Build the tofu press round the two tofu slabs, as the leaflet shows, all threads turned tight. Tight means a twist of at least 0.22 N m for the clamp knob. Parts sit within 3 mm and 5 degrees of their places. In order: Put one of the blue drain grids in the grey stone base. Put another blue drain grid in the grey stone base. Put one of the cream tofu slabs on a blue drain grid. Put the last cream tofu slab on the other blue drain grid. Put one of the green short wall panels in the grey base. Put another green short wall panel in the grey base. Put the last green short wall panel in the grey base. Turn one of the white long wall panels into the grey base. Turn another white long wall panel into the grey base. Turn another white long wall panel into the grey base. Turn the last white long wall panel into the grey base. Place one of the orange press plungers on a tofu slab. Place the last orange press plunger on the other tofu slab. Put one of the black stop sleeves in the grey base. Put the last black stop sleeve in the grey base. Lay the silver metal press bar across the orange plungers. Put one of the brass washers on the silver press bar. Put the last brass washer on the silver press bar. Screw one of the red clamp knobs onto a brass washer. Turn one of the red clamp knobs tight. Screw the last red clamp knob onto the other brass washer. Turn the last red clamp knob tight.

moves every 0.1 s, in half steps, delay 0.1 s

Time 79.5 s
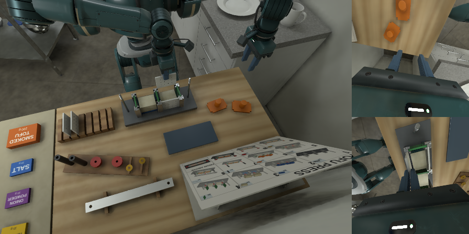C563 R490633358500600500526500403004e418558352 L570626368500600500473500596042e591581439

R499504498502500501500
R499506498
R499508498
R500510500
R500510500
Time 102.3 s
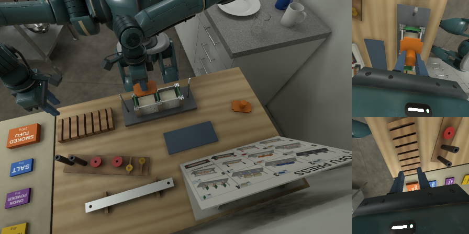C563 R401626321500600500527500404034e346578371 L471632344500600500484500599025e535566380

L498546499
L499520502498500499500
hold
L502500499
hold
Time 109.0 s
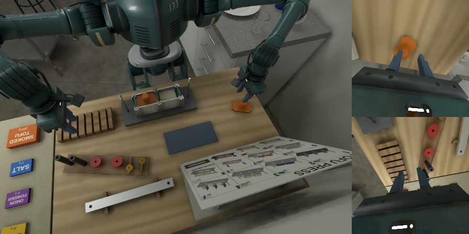C563 R423626302500600500527500404034e368578353 L573652346500600500473500596042e611582409

B508505500
hold
hold
hold
hold
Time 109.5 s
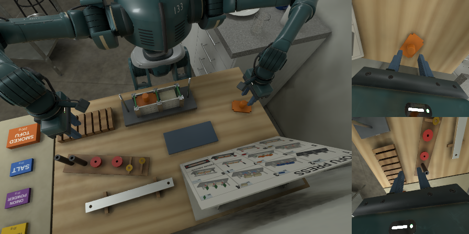C563 R424626301500600500527500404034e369578352 L574652345500600500473500596042e612582408

hold
hold
R491500487500494500500 L499506502
R482500470500488500500 L501514504
R467504447500480500500 L499526504
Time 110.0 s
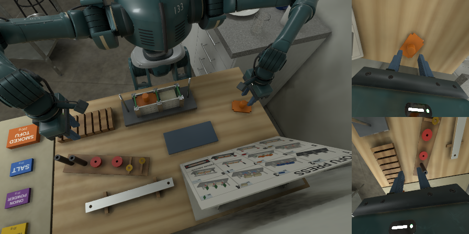C563 R422626297500600500532500405034e370578351 L574653345500600500473500596042e612583408

R456512429502472501500 L499538502
R459534432502472501500 L500542500
R470554446500478500500 L500540500
R482552470498488499500 L501528498
R493540490 L501518498498500501460
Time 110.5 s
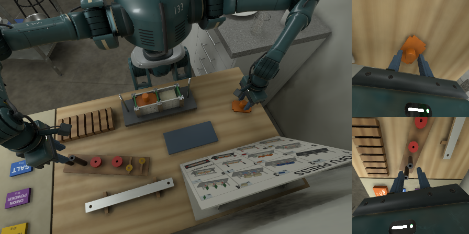C563 R413636282501600500551500414034e373581346 L574663346500600500473500596042e613586406

R498522499 L500508500499500502460
R500506500 L499502502500500500460
hold
hold
hold
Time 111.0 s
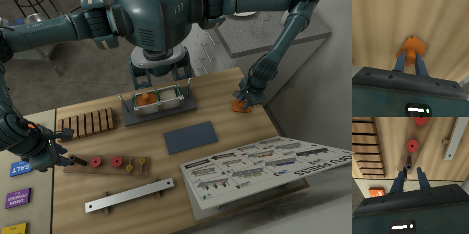C563 R413639282500600500551500414034e373582346 L574664346500600500473500596025e613587406

L500498500
L498482499
L489462501500498500500
L468434503500494500500e491468495
L445410503500492500500e483454485
L426404504500490500500e475448472
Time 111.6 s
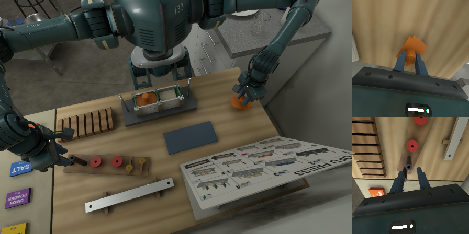C563 R413638282500600500551500414034e373582346 L567650346500600499469501595025e611580405

L413408504500488500500
L409410505500488500500
L407414505502488501500
L401424505502486501500e446438456
L393438505499484502500e436436455
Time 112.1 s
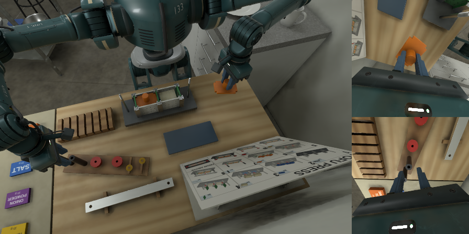C563 R413639282500600500551500414034e373582346 L542626347501600500458500591025e600564394

L384462506499482502500e427444448
L380484505499482502500e419454442
L378496505499482502500e411462441
L378504505499484502500e403468445
L386518505499484502500
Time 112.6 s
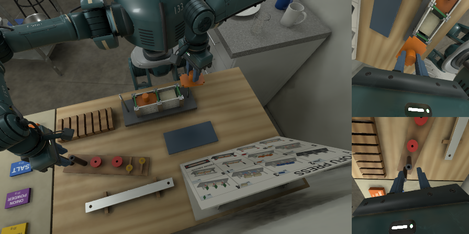C563 R413639282500600500551500414034e373582346 L509621349501600500443500582025e575551379

L403538504498486501500
L435566500499490502500
L467584499
L488574499
L499550498
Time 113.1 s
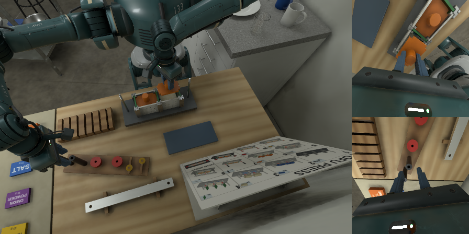C563 R413639282500600500551500414034e373582346 L493637350500600501437500577025e560554368

L501524498
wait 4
L500500500
L499502502499500502500
L499504502
L502506501e497496503
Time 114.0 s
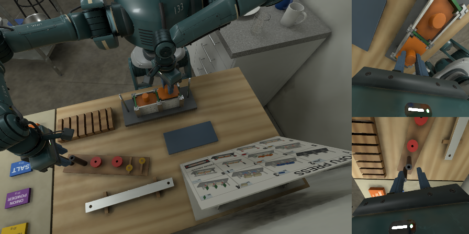C563 R413638282500600500551500414034e372582346 L493641350499600500437499578025e560555367

L500510500
L498510499
L500510500
L500510500
L500510500
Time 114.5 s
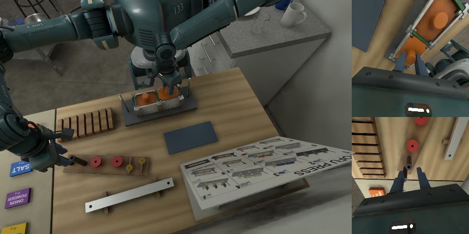C563 R413638282500600500551500414034e373582346 L493643350499600500437499578025e559556366

L500510500
L500510500
L500510500
L500508500
hold
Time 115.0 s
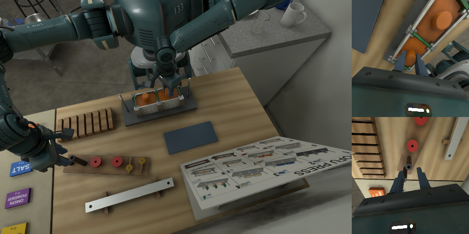C563 R413638282500600500551500414034e373582346 L493646350499600500437499578025e558557365

L500502500
hold
hold
R503508505 L500500500500500500510
R504518509499498502500 L500500500500500500508
R500534506
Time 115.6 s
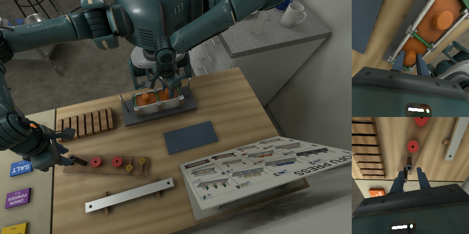C563 R413640283500600500551500414034e372582346 L493647350499600500437499578033e558557365

R499546502 L500498500
R500552500 L500484500
R500550500e497526495 L502464501500498500521
R500536500 L512434501500496500500
R500522500500502500466 L529414500500494500500
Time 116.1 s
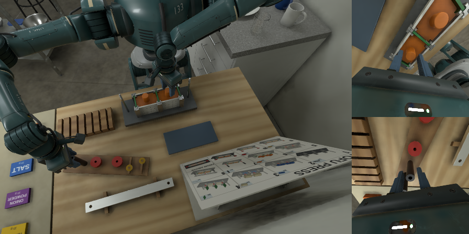C563 R413653284500600500552500414034e371588345 L494638350499600500436499577048e561554369

R500508500 L560426500500484500500
L590448499500476500500
L611474498500472500500e588498564
L619492497500470500500e587508566
L623500498501468498500e585520568
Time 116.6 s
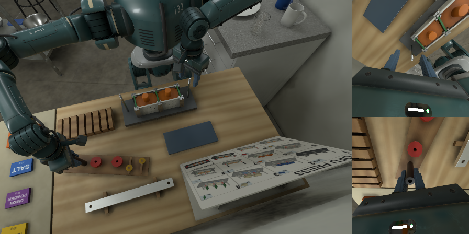C563 R413654284500600500551500414019e371588345 L519626349498600499420499561054e583552385

L623502498501468498500e578526570
R500500500 L623502498501468498500e571532572
R500498500 L623500498501468498500e563536572
R500482500 L625500498501468498500e555538570
R504460501500498500500 L624498496501468498500e553550563
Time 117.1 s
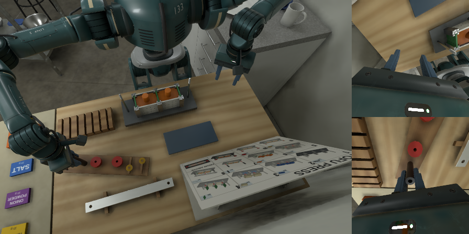C563 R413653283500600500551500414019e371587345 L553626349499600499406499534054e603561405

R512428510500496500500 L623500498501468498500e546558557
R526402520500494500500 L625502498501468498500
R546394534502488501500 L621500499501468498500e527548543
R562398545502482501500 L611500498501470496500e522544533
R571404551500480500500 L582502496501480496500
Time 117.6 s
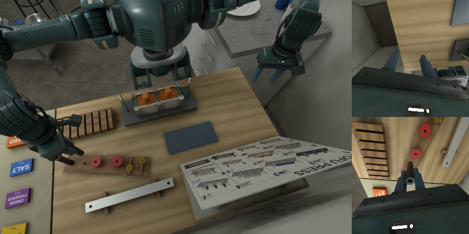C563 R423627290500600500559500419019e373580346 L586626349499600500400499504054e612576419

R573410556500480500500 L551500498501488498500
R581420560502478501500e534452491 L525498499
R590434563502476501500e541450489 L509500498499498498500
R597458569500474500500e544456485
R600480572501472498500e547462482
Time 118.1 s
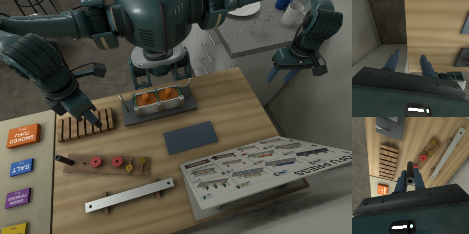C563 R447608307499600499575500434019e382567343 L593626348500600500400500499054e613578420

R602494573502472499500e554466478
R606500574502472499500e565466477
R605504576501472498500e573466479
R603502575501472498500e578468481
R603502575501470498500e588470483
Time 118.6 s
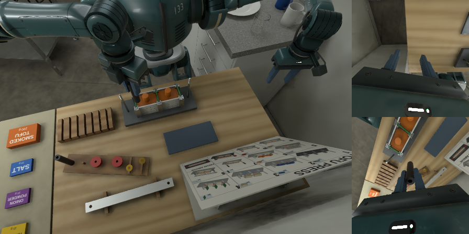C563 R475607328499600499590501457019e401557337 L593626348500600500400500499054e613578420

R606502574502470499500e598472486
R606502574502472499500e602474492
R603502575501472498500e606478499
R602502573501472498500e607484505
R593504566501476498500e599490509
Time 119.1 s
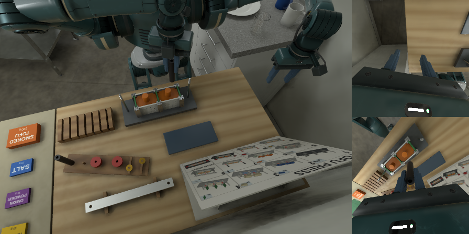C563 R503607349499600500598501483019e430550336 L593626348500600500400500499054e613578420

R571514549501482498500e574500509
R546520530501488498500e547506503
R521514512e521506500
R507506504502498499500e504502499
hold
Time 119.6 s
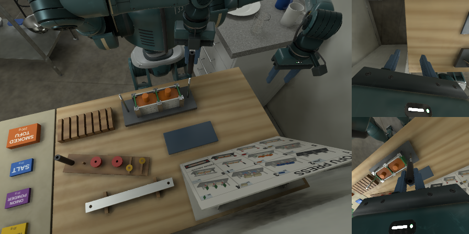C563 R514610356499600500600501493019e442551338 L593626348500600500400500499054e613578420

hold
hold
R501512498
R501524498501500498500
R501528498
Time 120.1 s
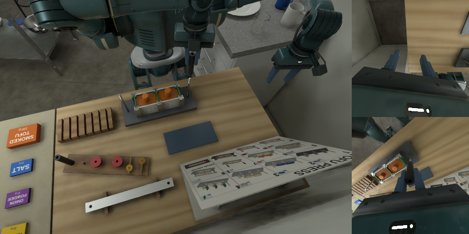C563 R514613356500600501600500493019e442552337 L593626348500600500400500499054e613578420

R501526498
R500516500
hold
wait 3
R498500499
R499502498
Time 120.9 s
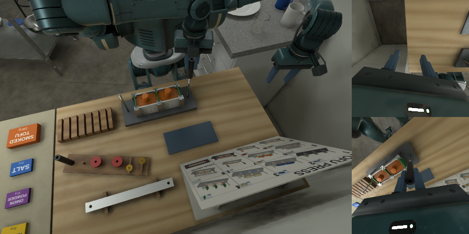C563 R514617356500600501600500493019e442553336 L593626348500600500400500499054e613578420

R499504498
R499508498
R500510500499500502500
R500510500
R500510500
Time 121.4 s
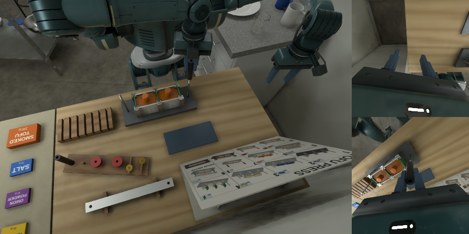C563 R514618356500600501600500493019e442554335 L593626348500600500400500499054e613578420

R500510500
R500510500
R500510500
R500512500
R500512500
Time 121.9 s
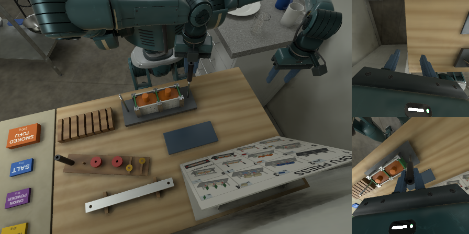C563 R514621356499600501600501493019e443555334 L593626348500600500400500499054e613578420

R500510500
R500510500
R500510500
R500510500
R500510500
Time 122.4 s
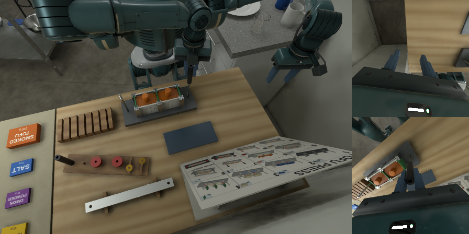C563 R514624356500600501600501493019e443556334 L593626348500600500400500499054e613578420

R500510500
R500508500
hold
R500502500
hold
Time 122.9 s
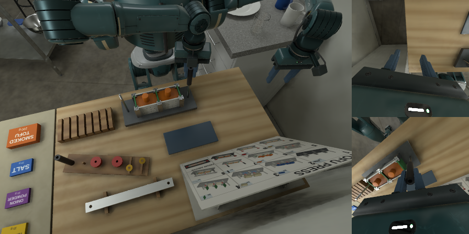C563 R514626356499600501600501493019e444557333 L593626348500600500400500499054e613578420

hold
hold
R500508500
R500520500
R500538500e507506496
R500552500
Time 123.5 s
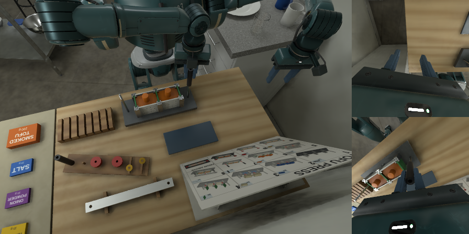C563 R514630356500600501600501493019e445558333 L593626348500600500400500499054e613578420

R500558500
R500560500
R502560501
R502554501
R500540500
